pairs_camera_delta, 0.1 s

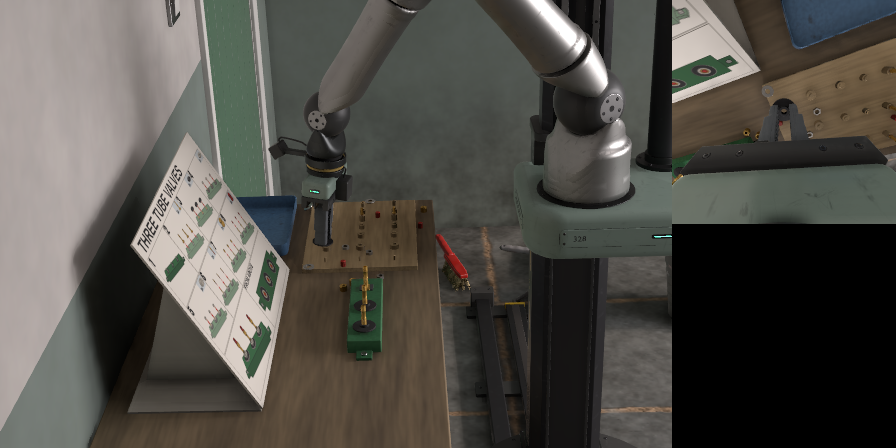R -22 18 1933, -3 89 45, 29 -42 86, 14. Base. Camera 893, -6 -90 -42

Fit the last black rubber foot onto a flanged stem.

position x=+22 y=+5 z=-44 rotation rx=+1.1 ry=-1.6 rz=+3.4 grip=-5 | base forward=+0 left=+0 turn_left=+0.0
